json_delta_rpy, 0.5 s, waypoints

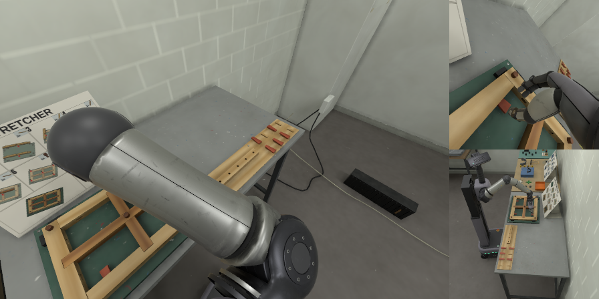R 548 -204 67, 6 -1 -100, -10 -100 0, 31, tips 12 18 104, 20 62 106, 6 61 105, -8 34 55. Base. Head -56 48. Camera 95 -66 588, 37 -55 -74, -83 -56 0

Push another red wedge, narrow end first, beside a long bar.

{"arm": {"position": {"x": -114.8, "y": -151.5, "z": 3.0}, "rotation": {"roll": 0.4, "pitch": 1.4, "yaw": -1.5}, "grip": 0.38, "thumb": {"thumb_x": 0.1, "thumb_y": 0.3, "thumb_z": 0.1}, "index": {"index_x": -0.4, "index_y": -1.4, "index_z": 0.0}, "middle": {"middle_x": 0.0, "middle_y": -0.8, "middle_z": -0.1}, "ring": {"ring_x": 0.0, "ring_y": 0.0, "ring_z": 0.1}}, "base": {"forward": -0.1, "left": 0.0, "turn_left": 0.0}}
